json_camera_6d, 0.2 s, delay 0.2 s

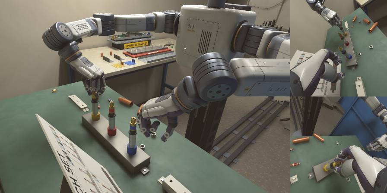R -189 -15 725, -7 88 48, 98 14 -11, 12, tips 14 32 124, 24 59 126, 7 60 125, -10 40 65, -21 39 58. L 30 98 513, -7 87 48, 88 28 -39, 29, tips 15 -25 124, 24 -69 125, 6 -69 125, -10 -41 66, -21 -39 60. Base. Camera 502, 7 -88 -48
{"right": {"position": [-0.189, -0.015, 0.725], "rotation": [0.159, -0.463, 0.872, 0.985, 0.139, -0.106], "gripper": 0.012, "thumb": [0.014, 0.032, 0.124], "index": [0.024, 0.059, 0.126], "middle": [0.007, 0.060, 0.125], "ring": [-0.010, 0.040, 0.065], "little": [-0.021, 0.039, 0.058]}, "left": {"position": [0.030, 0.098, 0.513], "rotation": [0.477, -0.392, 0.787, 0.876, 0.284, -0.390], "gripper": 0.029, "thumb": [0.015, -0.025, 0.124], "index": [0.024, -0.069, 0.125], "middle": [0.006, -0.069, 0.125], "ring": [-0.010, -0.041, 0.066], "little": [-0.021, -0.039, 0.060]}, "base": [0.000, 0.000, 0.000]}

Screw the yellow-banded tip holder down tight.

{"right": {"position": [-0.189, -0.015, 0.726], "rotation": [0.786, -0.245, 0.568, 0.614, 0.418, -0.669], "gripper": 0.000, "thumb": [0.017, 0.045, 0.121], "index": [0.023, 0.053, 0.124], "middle": [0.006, 0.055, 0.123], "ring": [-0.010, 0.040, 0.061], "little": [-0.021, 0.040, 0.055]}, "left": {"position": [0.030, 0.098, 0.514], "rotation": [0.477, -0.392, 0.787, 0.876, 0.284, -0.390], "gripper": 0.029, "thumb": [0.015, -0.024, 0.124], "index": [0.024, -0.069, 0.125], "middle": [0.006, -0.069, 0.125], "ring": [-0.010, -0.040, 0.066], "little": [-0.022, -0.039, 0.059]}, "base": [0.000, 0.000, 0.000]}
